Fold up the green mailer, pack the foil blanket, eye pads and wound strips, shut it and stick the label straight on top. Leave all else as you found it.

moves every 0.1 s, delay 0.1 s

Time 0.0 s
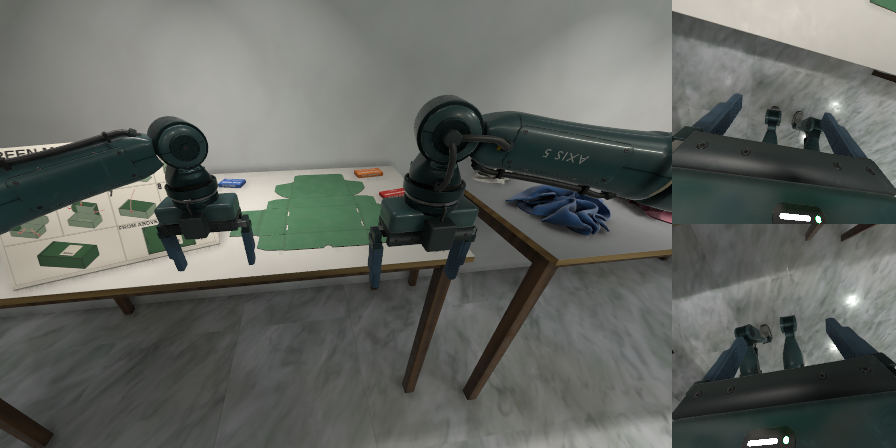C533 R529572320501600500599499515110e600528302 L446580337500600500599500514110e394535284 E492533

hold
R500497500 L500497500
R500491500e500491500 L500491500e500491500
R500483500e500482500 L500483500e500482500
R500477500e500478500 L500477500e500478500
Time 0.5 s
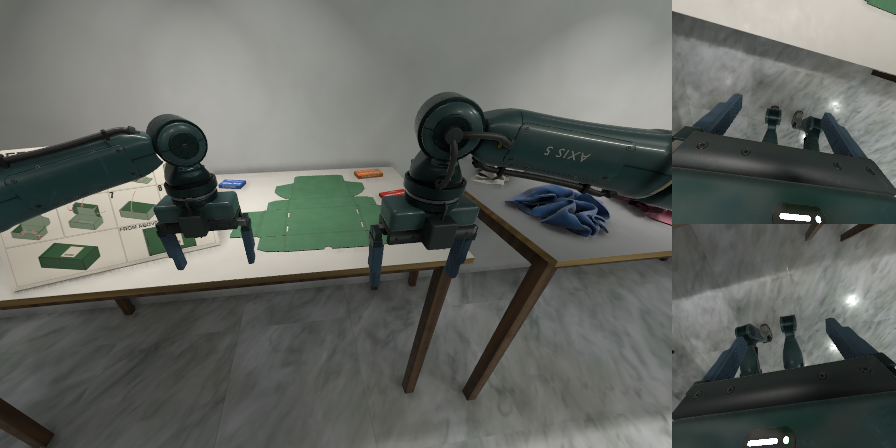C533 R529571320501600499599499515110e600529302 L446579337500600500599500514110e394536284 E492533

R500475500e499478500 L500475500e500478500
R500477500e499479500 L500477500e500479500
R500479500e500480500 L500479500e500480500
R500481500e500480500 L500481500e500480500
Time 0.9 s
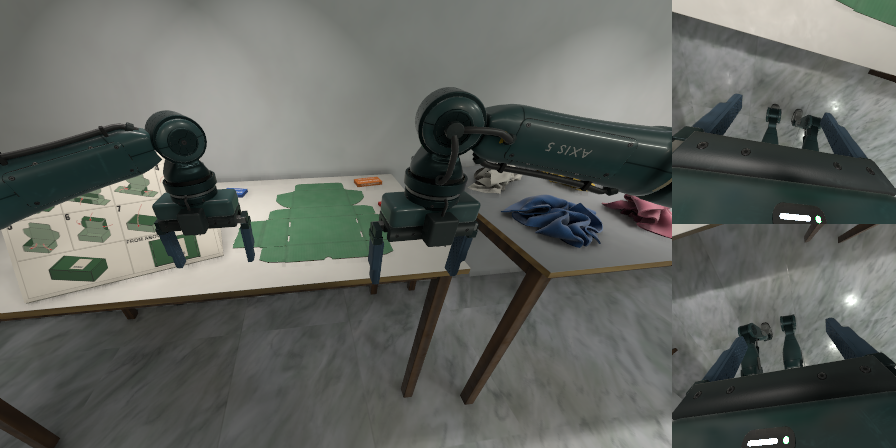C533 R529570320501600500599499515110e600529302 L445578337500600500599500514110e394536284 E492533

R500484500e500481500 L500484500e500481500
R500490500e501486500 L500490500e499486500
hold
hold
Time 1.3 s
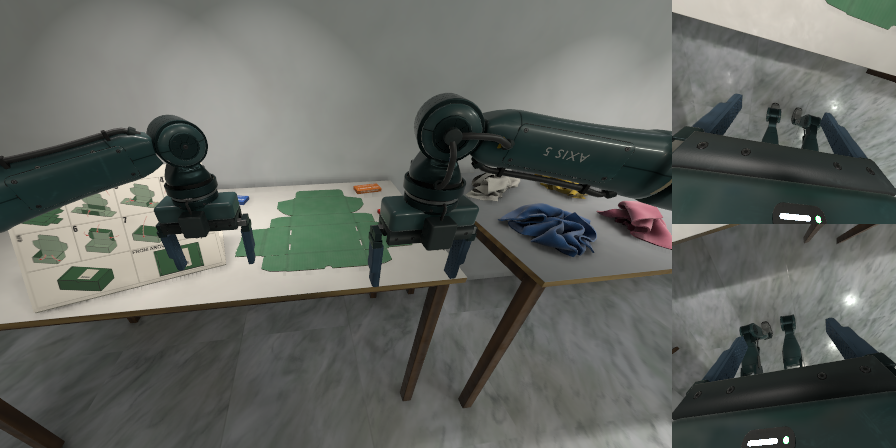C533 R529571320501600500599499515110e600528302 L445580337500600500599500514110e394536284 E492533

hold
hold
hold
B503500500
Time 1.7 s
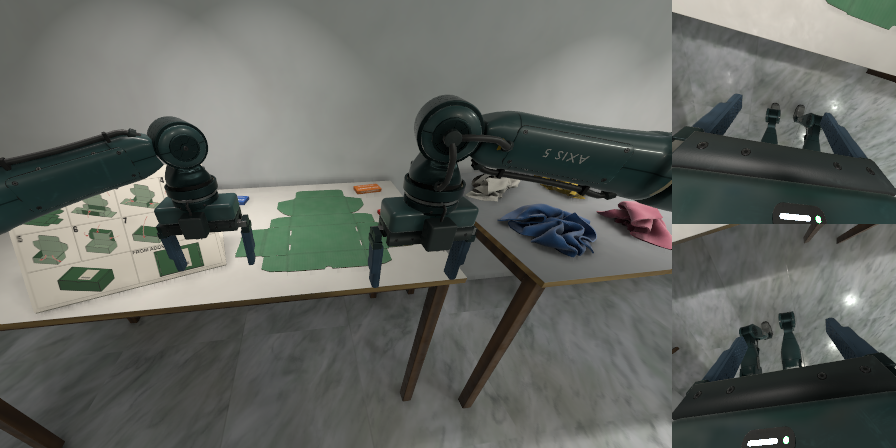C533 R529572320501600500599499515110e600528302 L445580337500600500599500514110e394535284 E492533

B510499499
B521497498
B533495498
B544493498
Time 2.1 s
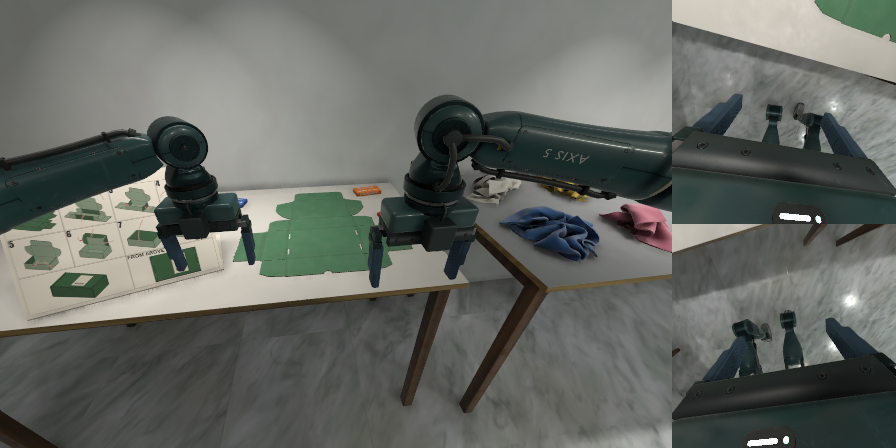C533 R529571320501600500599499515110e600528301 L445580337500600500599500514110e394535282 E492533

B552492497
B558492496
B562492496
B564491496
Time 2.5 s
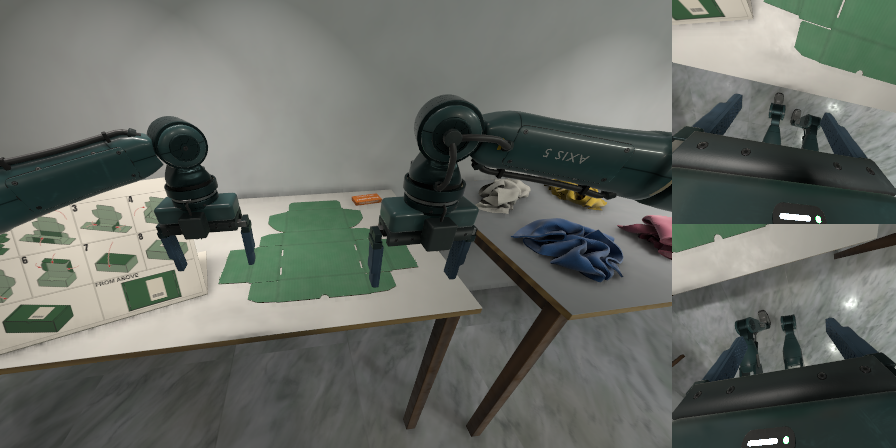C533 R529571320501600500599499515110e600528299 L445580337500600500599500514110e394535280 E492533

B564490496
B562491496
B558492496
B552493496
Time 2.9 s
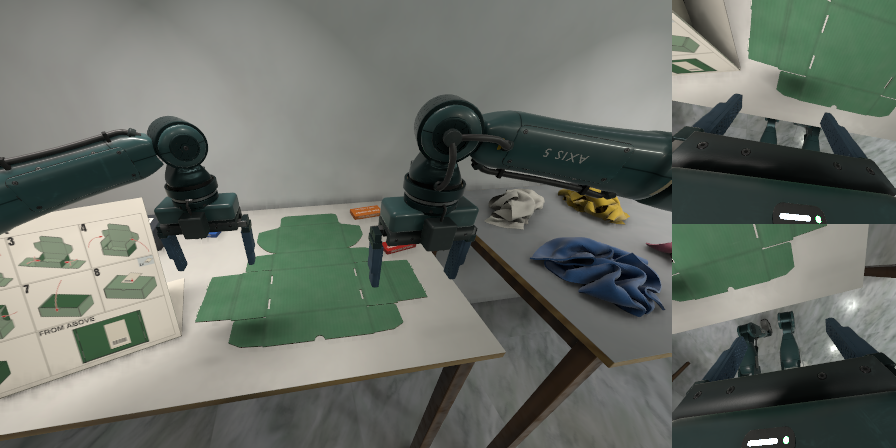C533 R529572320501600499599499515110e600528299 L445580337500600500599500514110e394535280 E492533

B544493497
B535495498
B525496498
B514498499
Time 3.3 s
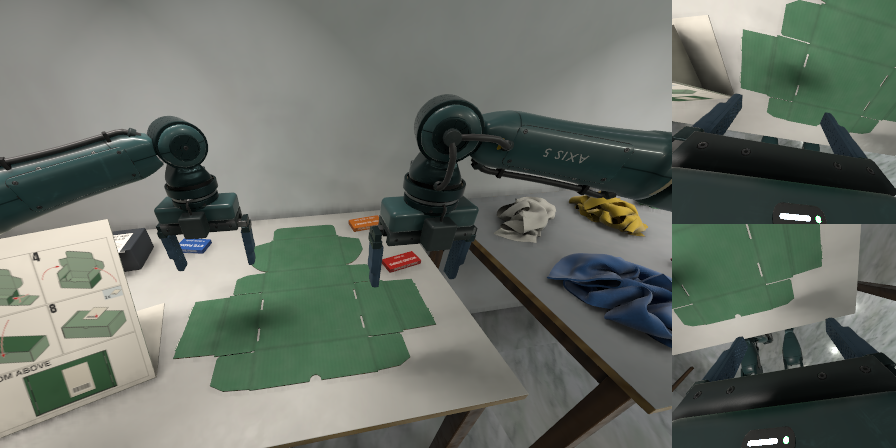C533 R529572320501600499599499515110e600528301 L445580337500600499599500514110e394535282 E492533

hold
hold
hold
hold
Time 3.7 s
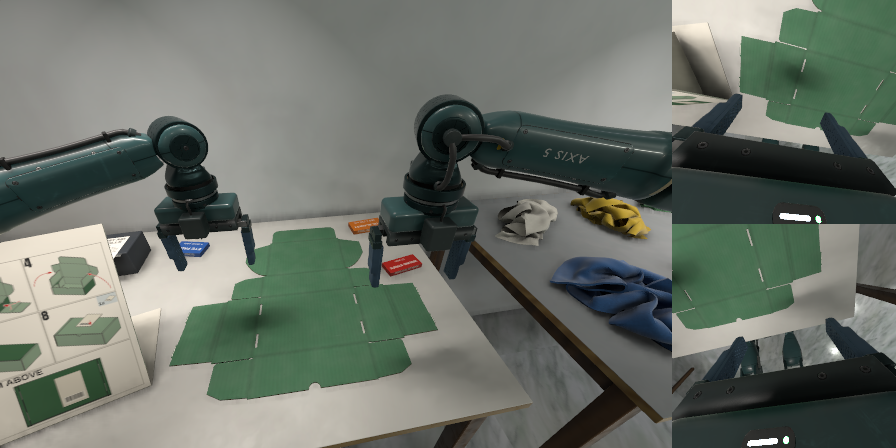C533 R529571320501600500599499515110e600528303 L445580337500600500599500514110e394535284 E492533

hold
E503507
E513526
E525550
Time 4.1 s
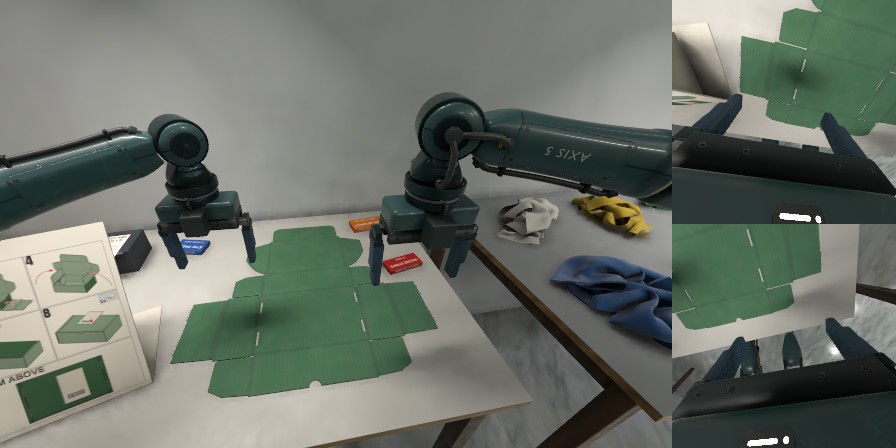C534 R529571320501600500599499514110e601528302 L446580337500600500599500514110e394535284 E492533

E532563
E527555
hold
hold
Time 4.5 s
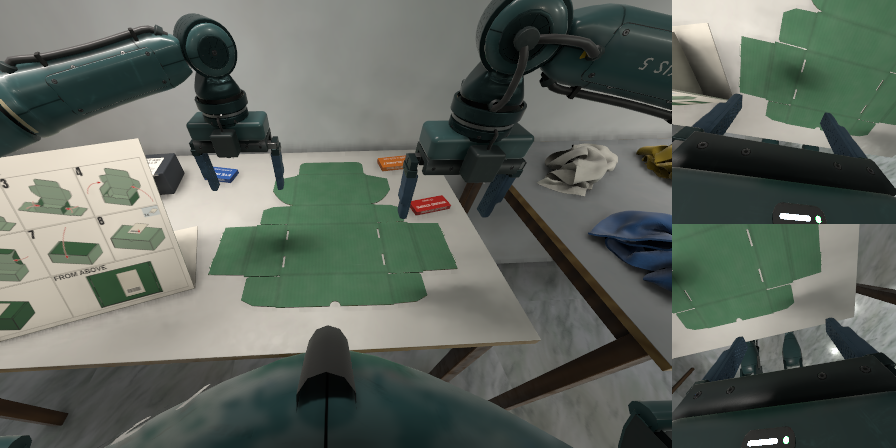C547 R540566318501600499600499503110e609523291 L460574345500600500600500502110e402530299 E499547

hold
hold
hold
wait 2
L504503485500500500487
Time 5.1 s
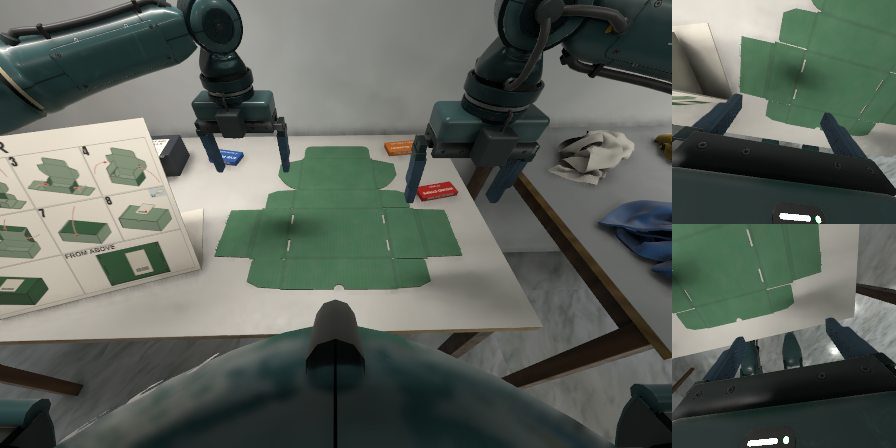C549 R541565318501600499600499501110e610522290 L461574346500600500600500500110e403529300 E500549

L507505470500500500473
L508506464
L509506465500499500471
L509506465
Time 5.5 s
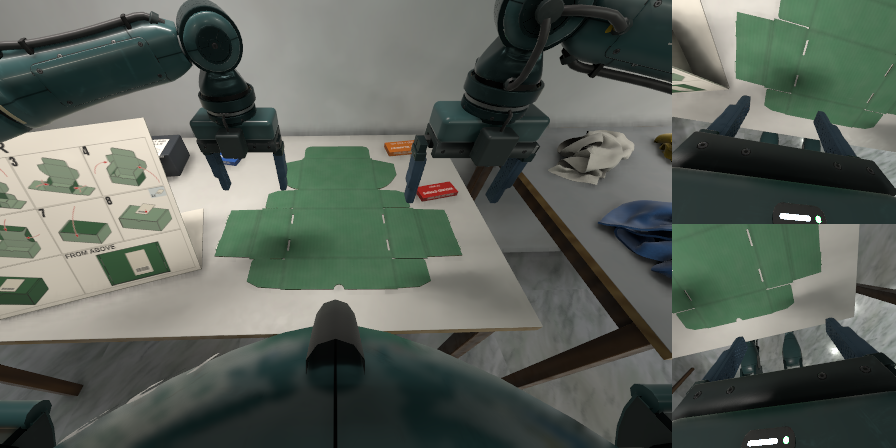C549 R541565318501600499600499501110e610522290 L464576334500600500600500500085e399530299 E500549

L508505467
L505504479
hold
hold
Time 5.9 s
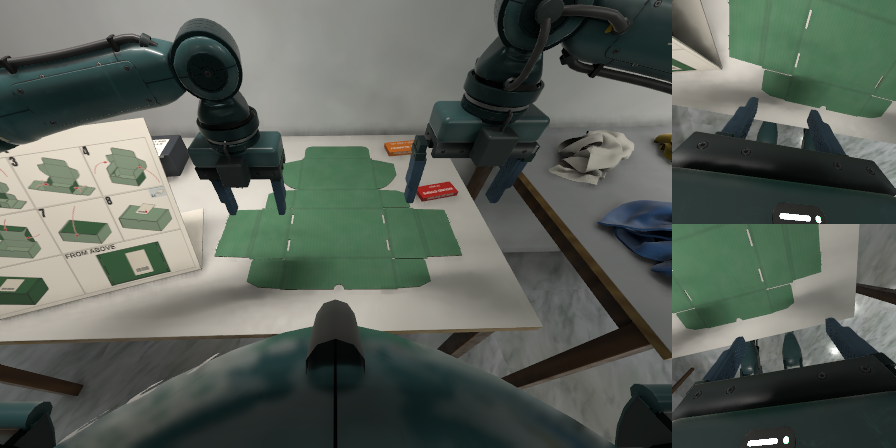C549 R541565318501600499600499501110e610522290 L467578323500600500600500501070e397532297 E500549

hold
hold
B500502506
B502505516
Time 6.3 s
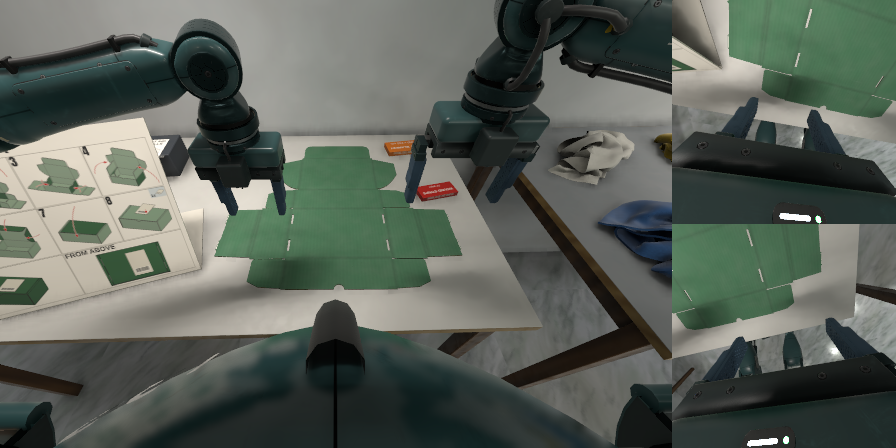C549 R541565318501600499600499501110e610522290 L467578323500600500600500501070e397532297 E500549

L499500500 B505509527
B508512538
B509515548
B510518556
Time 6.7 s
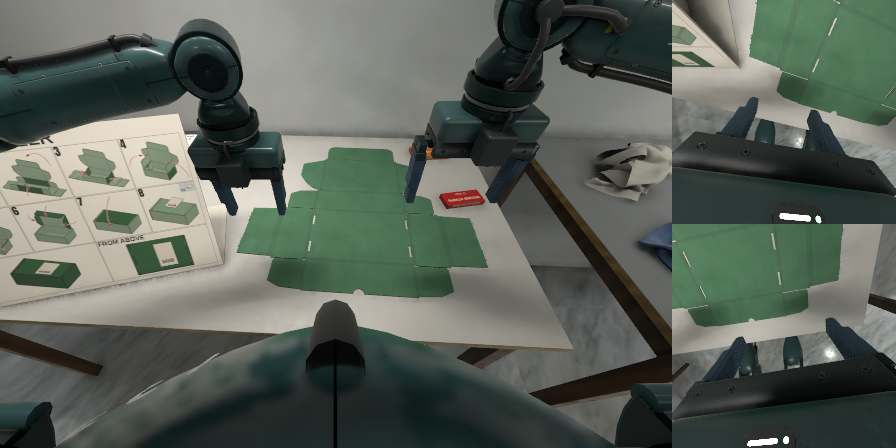C549 R541565318501600499600499501110e612522287 L467578323500600500600500501070e399532298 E500549

B511521563
B512523569
B513524574
B513525577
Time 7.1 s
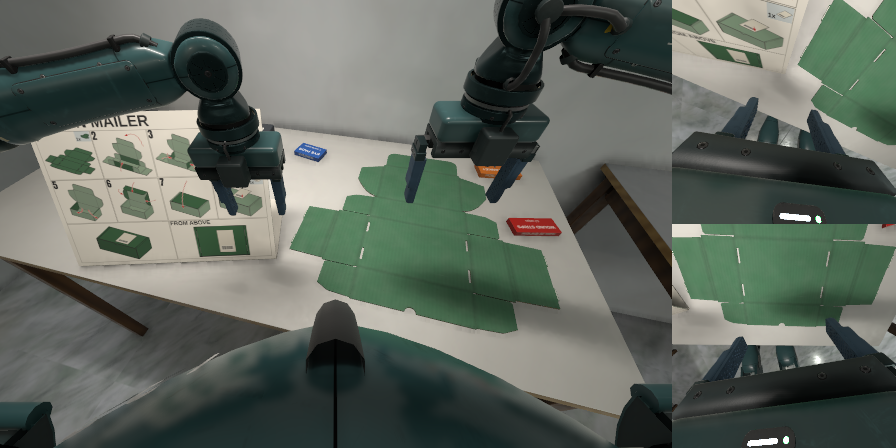C549 R541565318501600499600499501110e613522286 L467578323500600500600500501070e400532299 E500549

B513526578
B513526578
B513525575
B512523571
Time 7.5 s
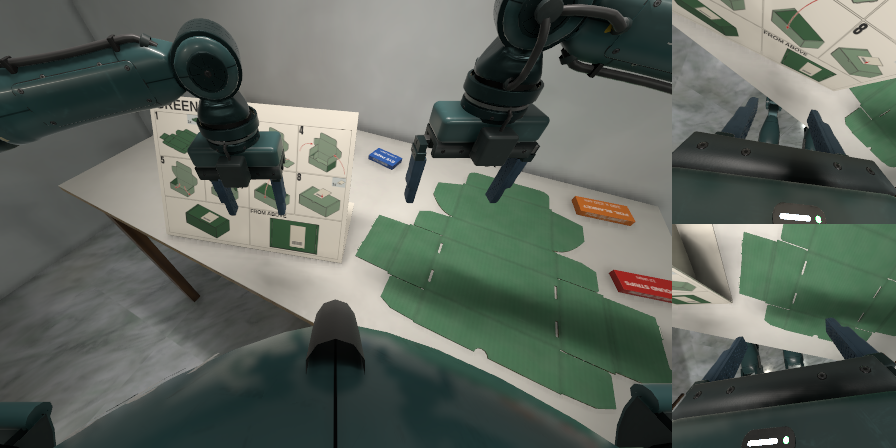C549 R541565318501600499600499501110e613522286 L467578323500600500600500501070e401532299 E500549

B511521566
B510519559
B509516551
B508513542
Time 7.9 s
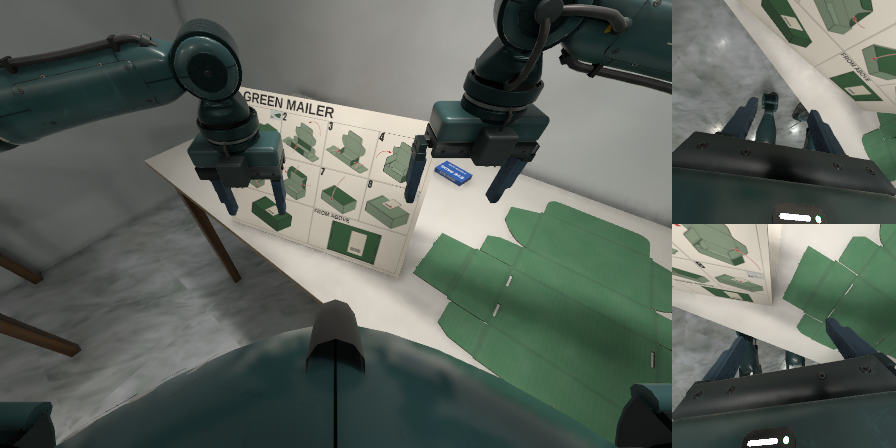C549 R541565318501600499600499501110e612522287 L467578323500600500600500501070e400532298 E500549

B506510532
B504507520
B501503509
hold
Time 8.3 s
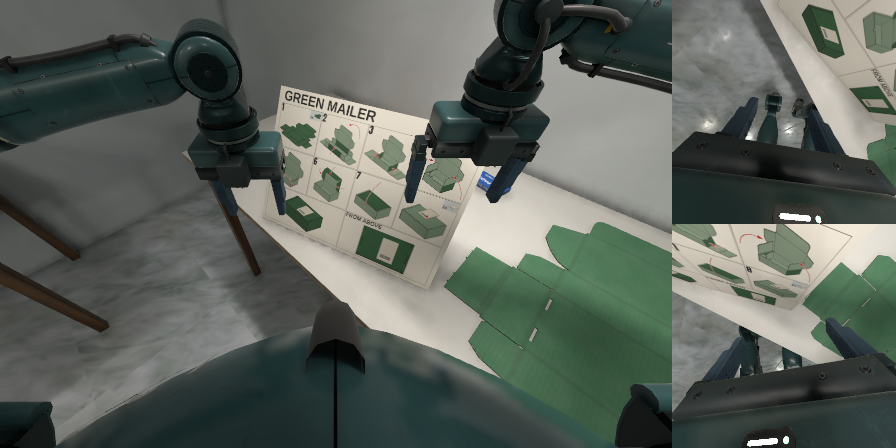C549 R541565318501600499600499501110e610522290 L467578323500600500600500501070e398532297 E500549

hold
hold
hold
hold
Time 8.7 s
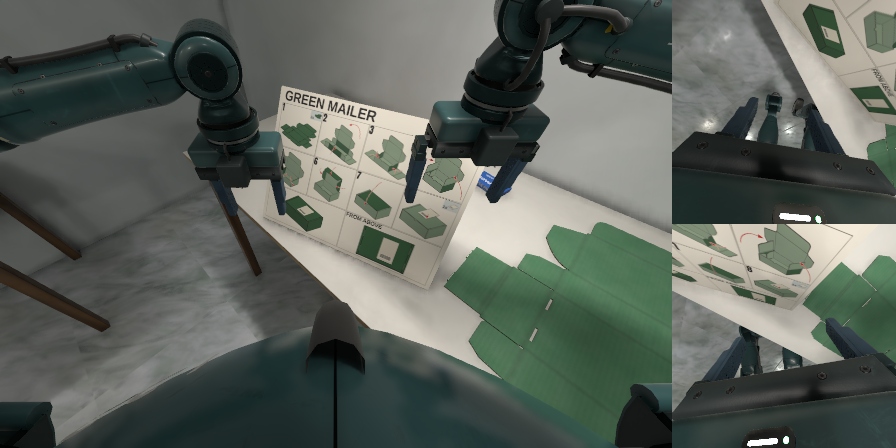C549 R541565318501600499600499501110e610522290 L467578323500600500600500501070e397532297 E500549

hold
R508492499499513506490
R516484498498526512480
R519482497498530514500
R518483498497530514481
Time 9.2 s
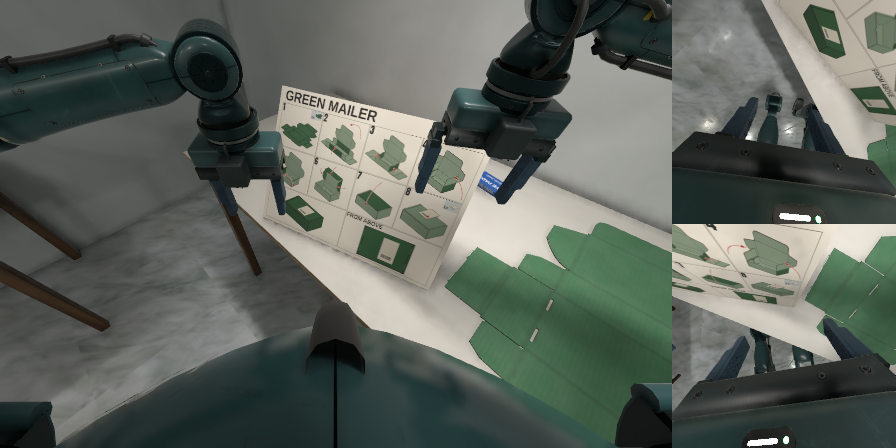C549 R545562317492600499598508482100e615523285 L467578323500600500600500501070e397532297 E500549

R516488500497530514500
R515494500497530514489
R513501500494530514500
R511507500491528515489
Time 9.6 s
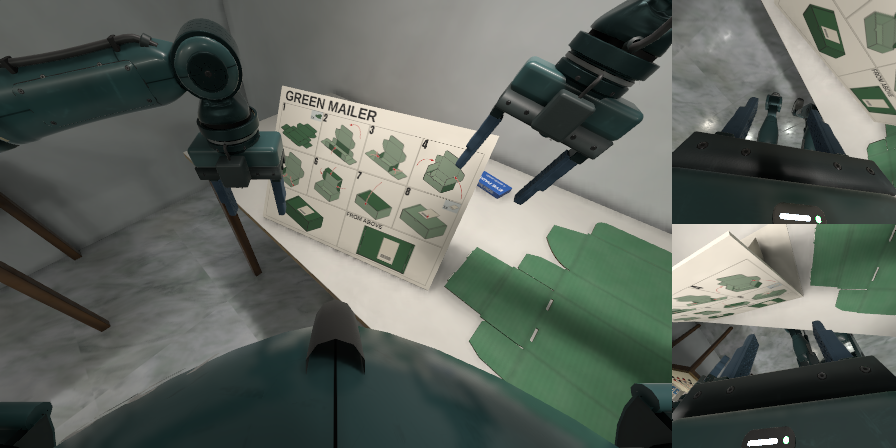C549 R552557317471596503576525440072e625527272 L467578323500600500600500501070e397532297 E500549

R508514501489527516500
R507519502488527516489
R506522503487527516500
R505524503487526516493
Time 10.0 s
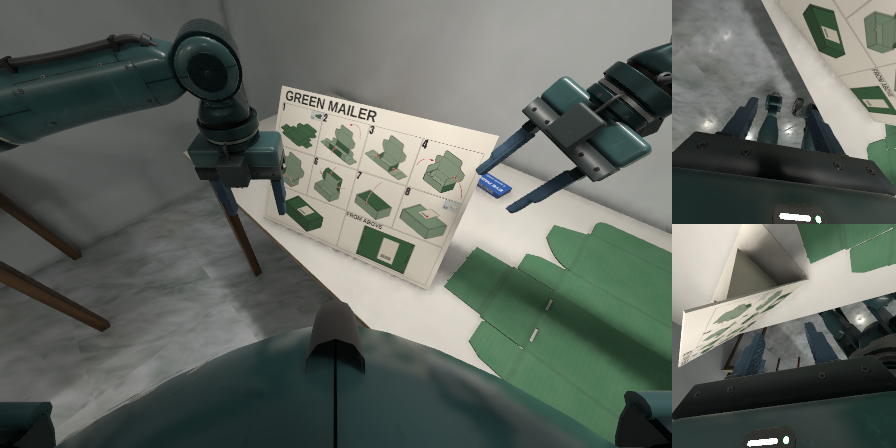C549 R555562317452587505537526411052e631533260 L467578323500600500600500501070e397532297 E500549

R506526503486525516500
R506526502485524516500
R506525502482522516500
R505525502480520517500
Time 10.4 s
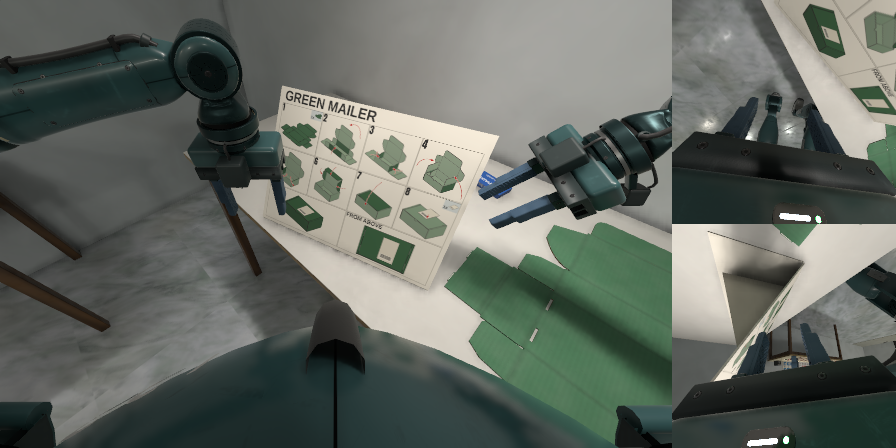C549 R558573318434575509496509400045e633538249 L467578323500600500600500501070e397532297 E500549

R505525503480520517500
R506525503480520517500
R506523502481519516500
R506521502483517514500
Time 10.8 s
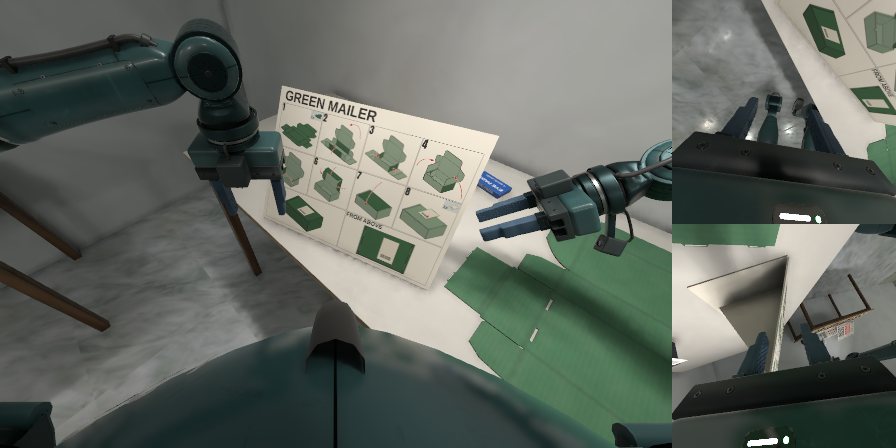C549 R560584320420559511468474409045e634540245 L467578323500600500600500501070e397532297 E500549

R504514502489511510500
R502506501495505505500
hold
R500500500499500500500
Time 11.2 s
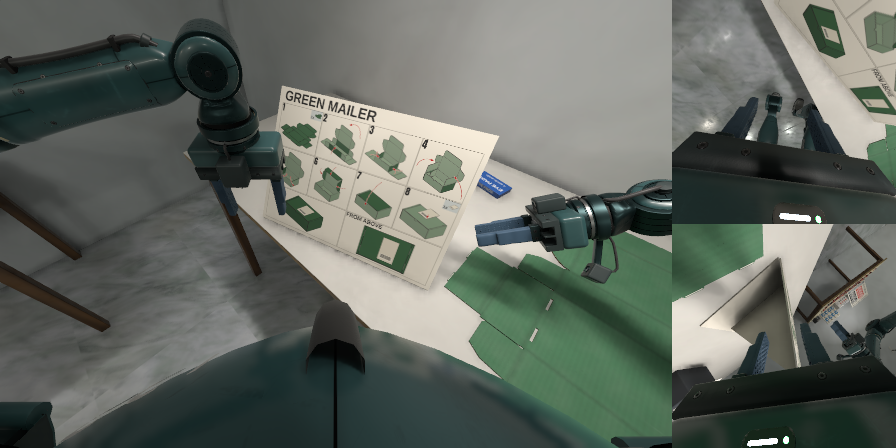C549 R562590320414549516459452422045e634541244 L467578323500600500600500501070e397532297 E500549

hold
hold
R487507498501500500493
R474515496501500500486
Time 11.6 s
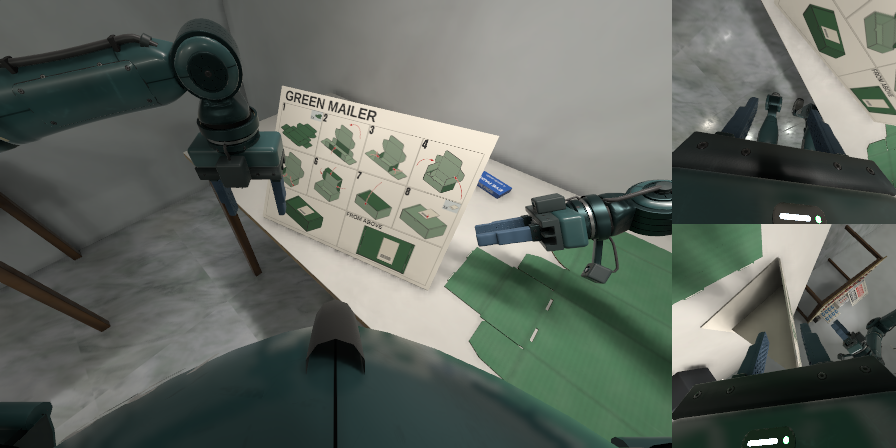C549 R562590320414549515459452423045e634541245 L467578323500600500600500501070e397532297 E500549

R471517496
R474515498500500500493e498503516
R477513500e497501517
R482510502
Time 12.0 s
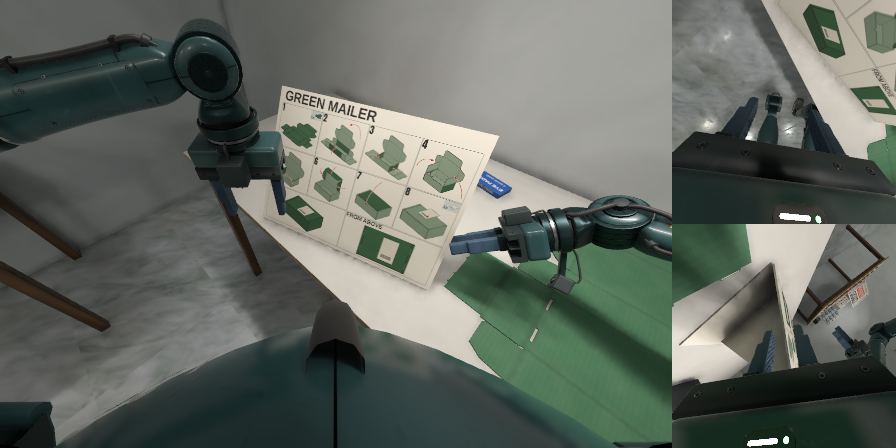C549 R550597319414549516459452423024e633543250 L467578323500600500600500501070e397532297 E500549

R490506502
hold
hold
R500499500500500500476
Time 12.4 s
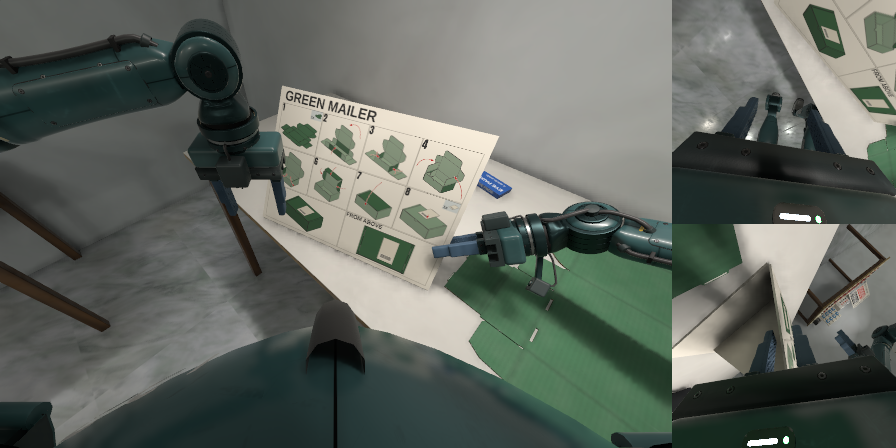C549 R545600320414549516459452422025e632543254 L467578323500600500600500501070e397532297 E500549

hold
R500500500
hold
hold
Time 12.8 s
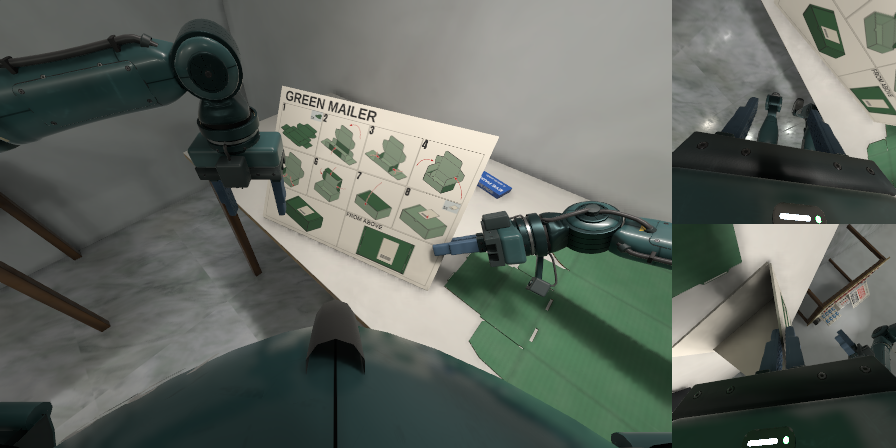C549 R545599320414549516459452422004e632543254 L467578323500600500600500501070e397532297 E500549

hold
hold
hold
R497499505
R492498509
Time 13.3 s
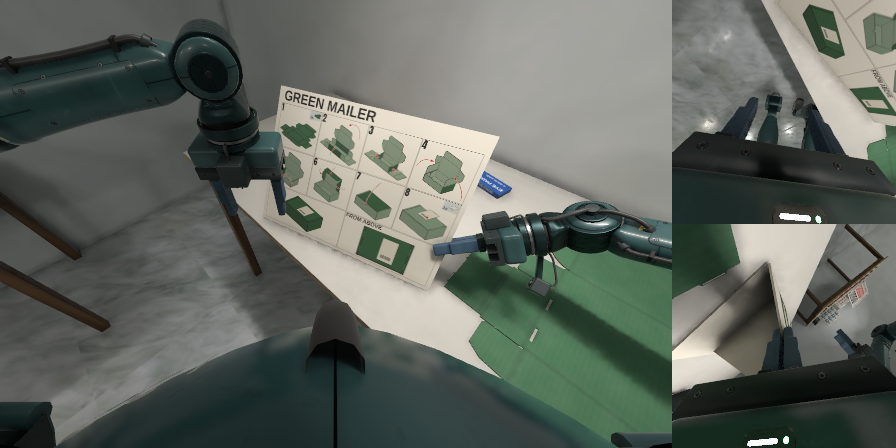C549 R545599319414548515459451423003e632543254 L467578323500600500600500501070e397532297 E500549

R485498515
R481499520
R479499522
R479499523
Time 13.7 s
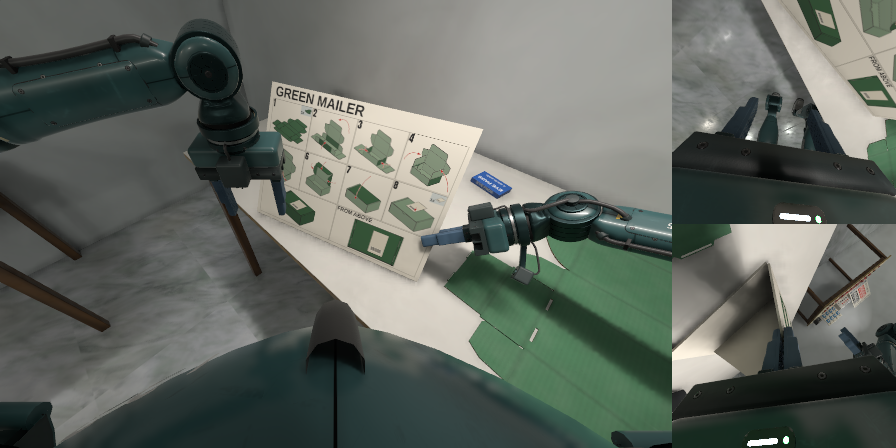C549 R539599325414549515459452423003e630544262 L467578323500600500600500501070e397532297 E500549

R479499523
R479499523
R479499522
R479499522
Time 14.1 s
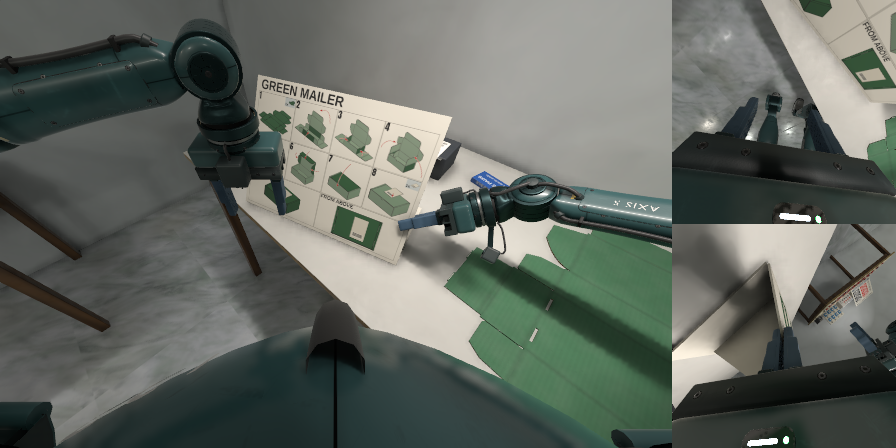C549 R530599335414549515459452423003e624546274 L467578323500600500600500501070e397532297 E500549

R479499522
R479499522
R479499522
R479499522
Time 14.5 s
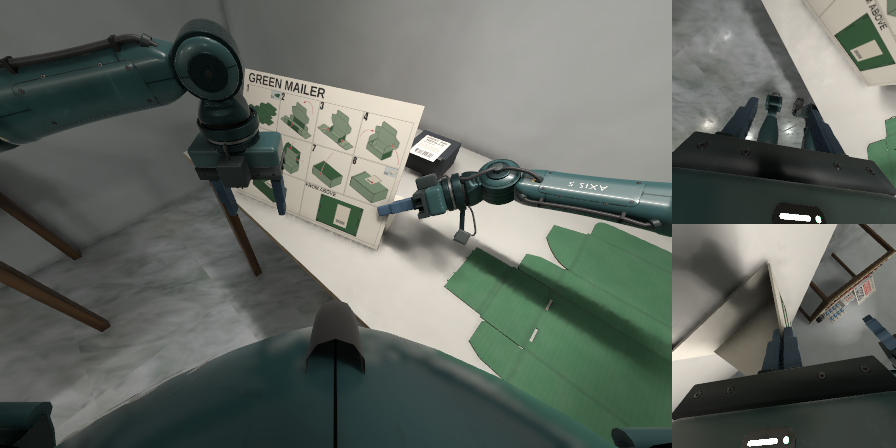C549 R521599345414549515459452423003e617547285 L467578323500600500600500501070e397532297 E500549

R479499523
R479500523
R479500522
R479500521
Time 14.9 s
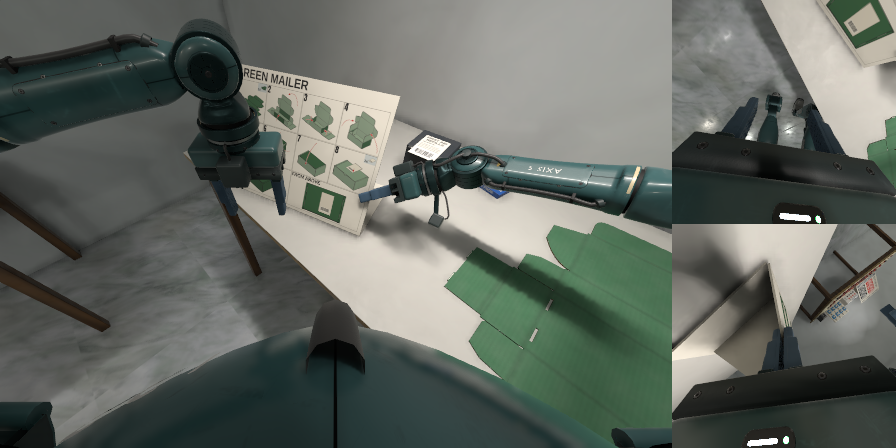C549 R511599355414549515459452423003e607548294 L467578323500600500600500501070e397532297 E500549

R479499522
R479499523e474501517
R479499522e474499516
R479499522e473503514
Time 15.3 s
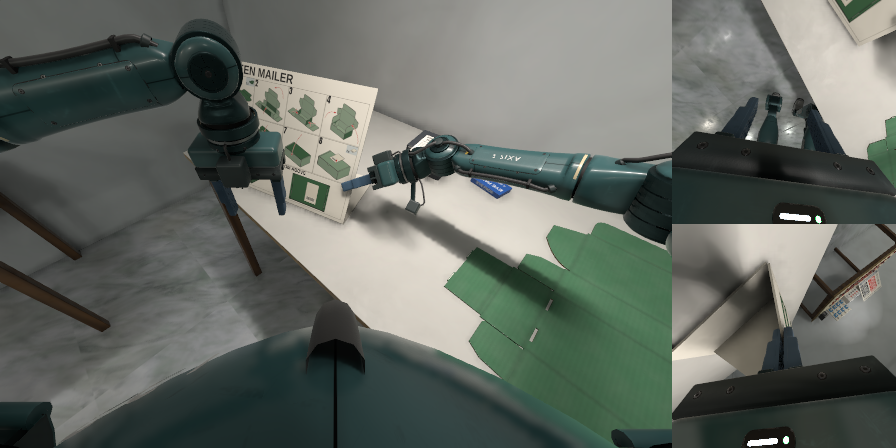C549 R502599364414549515459451423003e596550301 L467578323500600500600500501070e397532297 E500549

R479499522e471504514
R479500522e470504512
R479500523e468506510
R480500522
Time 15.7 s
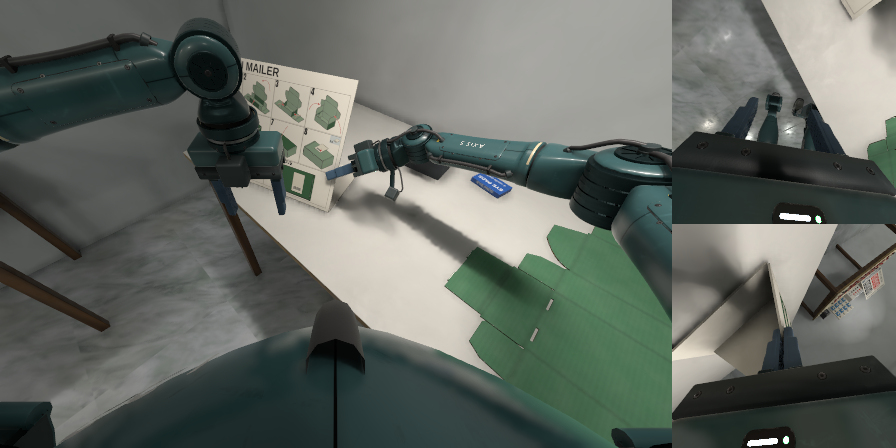C549 R492598374414549515459452423003e583551307 L467578323500600500600500501070e397532297 E500549

R485501517501501500500
R490502511501501500521
R495502505
hold
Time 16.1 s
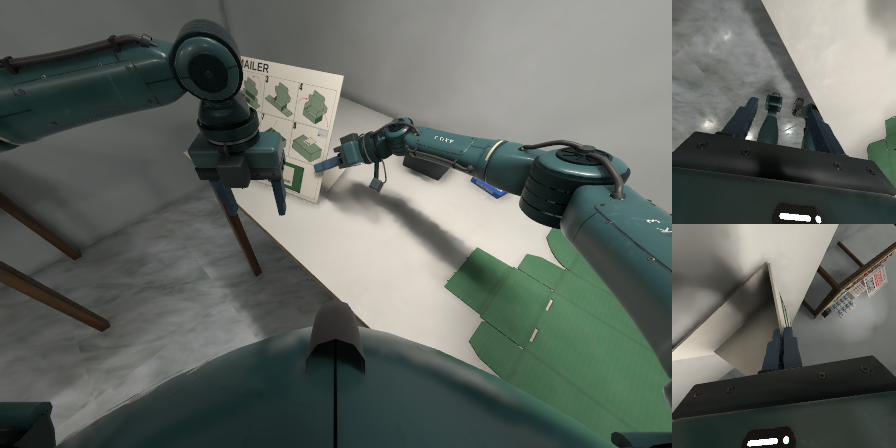C549 R486599381414549515459452423003e571553310 L467578323500600500600500501070e397532297 E500549

R500501501
hold
hold
hold
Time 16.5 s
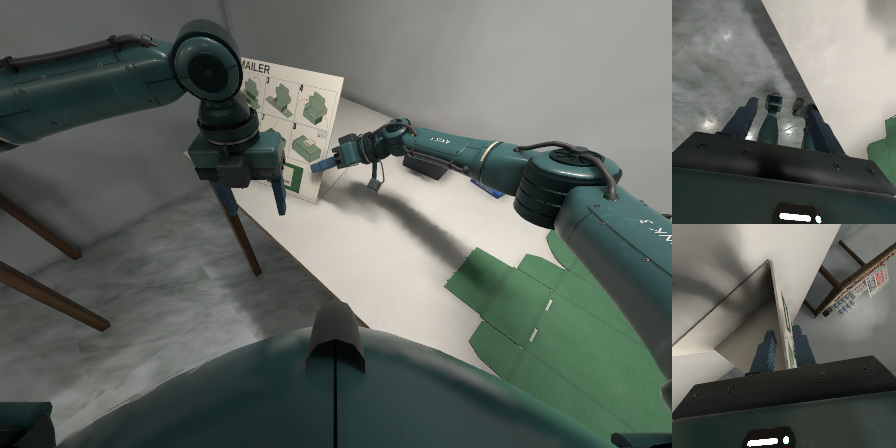C549 R485600381414549516459452422024e570554310 L467578323500600500600500501070e397532297 E500549

hold
R514492497500500500505
R527484495500500500509
R532482494
R529484491501499499500
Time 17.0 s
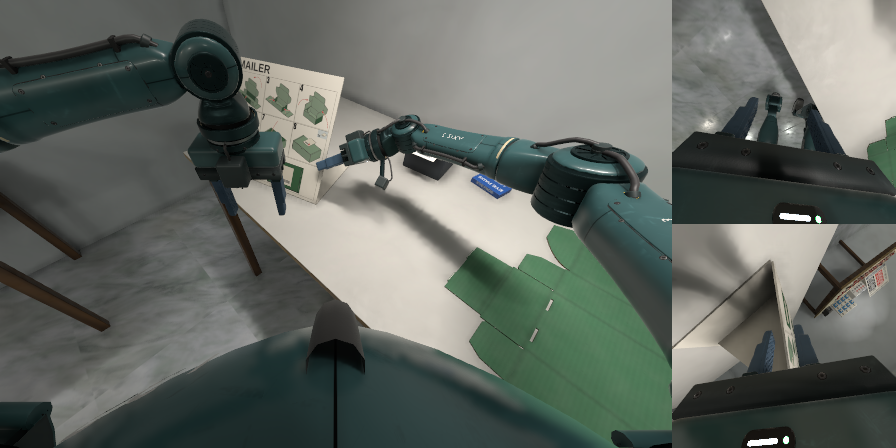C549 R491596380414549516458452423033e577551309 L467578323500600500600500501070e397532297 E500549

R524489484507493494497
R519493477513487489492
R516498471518482485500
R514500468520480482495
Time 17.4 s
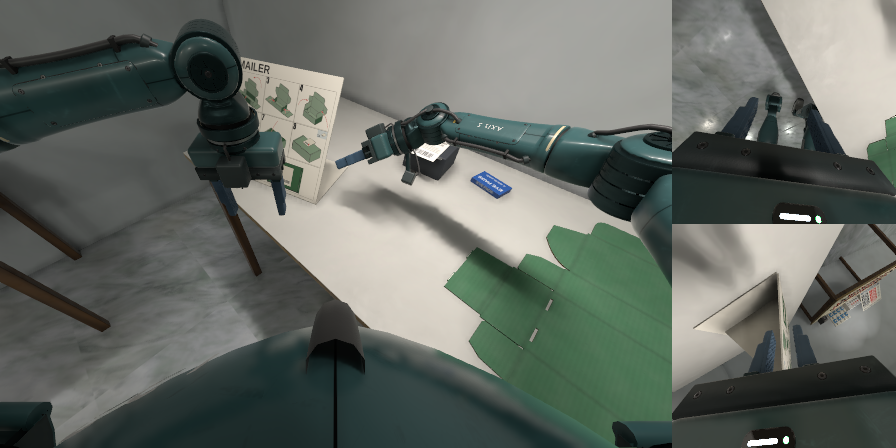C549 R502591374417555513463464414025e589545306 L467578323500600500600500501070e397532297 E500549

R513501467521480482500
R513500467521480482495
R514500467519478482500e513473490
R514500467517476483495e510476491
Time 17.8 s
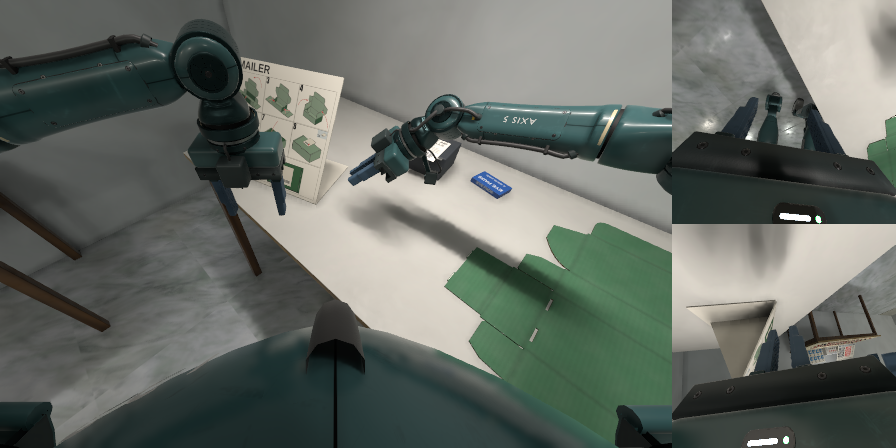C549 R508591360431571511486502401015e598535301 L467578323500600500600500501070e397532297 E500549

R513501467515474483500e509480491
R514500466513473483500e505481493
R514500466512473484500
R514500467512473484490
